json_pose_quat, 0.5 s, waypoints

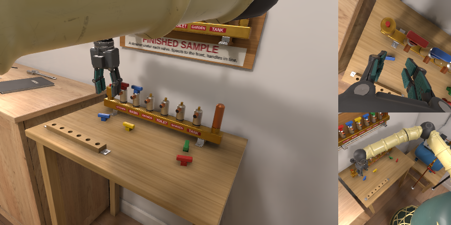R 656 268 888, 11 6 -99, 49 -87 0, 51. Camera 283 -379 1131, 68 61 -40, 70 -71 9
{"arm": {"position": [0.656, 0.268, 0.888], "rotation": [0.016, -0.966, -0.251, -0.060], "gripper": 0.051}}

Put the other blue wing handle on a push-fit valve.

{"arm": {"position": [0.636, 0.275, 0.818], "rotation": [0.018, -0.941, -0.332, -0.058], "gripper": 0.060}}
